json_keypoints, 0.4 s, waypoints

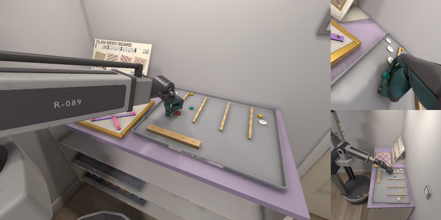R 659 -58 2, 0 1 -100, 100 7 0, 2, tips 18 31 104, 18 64 105, 7 32 77, -8 29 70, -16 30 61. Base. Camera 124 -349 458, 69 42 -58, 51 -86 -1
{"arm": {"points": [658.6, -58.6, 121.6, 647.6, -58.8, 1.6, 669.9, -57.1, 1.6], "thumb": [18.3, 30.9, 103.7], "index": [18.2, 64.1, 104.6], "middle": [6.7, 32.5, 77.5], "ring": [-7.8, 29.1, 70.1], "little": [-16.3, 30.4, 61.3]}, "base": [0.0, 0.0, 0.000]}

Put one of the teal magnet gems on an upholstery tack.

{"arm": {"points": [658.4, -58.6, 133.7, 648.5, -58.8, 13.7, 668.5, -57.3, 13.8], "thumb": [17.3, 33.8, 102.6], "index": [18.2, 60.3, 103.2], "middle": [6.7, 32.0, 74.6], "ring": [-7.8, 29.0, 65.6], "little": [-15.9, 30.9, 60.3]}, "base": [0.2, -0.1, 0.000]}
